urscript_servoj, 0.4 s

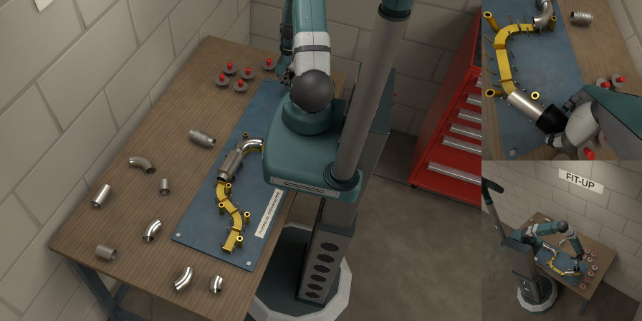R joints 74 57 100 23 -98, 157 -458 969, -55 -24 -80, 73 33 -60, 28, tips 16 16 124, 15 74 125, 6 45 63. Torso joints 880. Base. Camera 14 849 2162, 16 -58 -80, -96 -27 0
servoj([1.2855, 0.9971, 1.7472, 0.3986, -1.7052])
rq_move(181)
set_thumb([0.016, 0.016, 0.124])
set_index([0.015, 0.074, 0.125])
set_middle([0.006, 0.045, 0.063])
set_torso([0.880])
set_base([0.000, 0.000, 0.0000])

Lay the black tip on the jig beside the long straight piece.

servoj([1.3086, 1.0639, 1.6801, 0.3990, -1.7807])
rq_move(221)
set_thumb([0.018, 0.044, 0.118])
set_index([0.018, 0.048, 0.118])
set_base([0.000, 0.000, 0.0006])
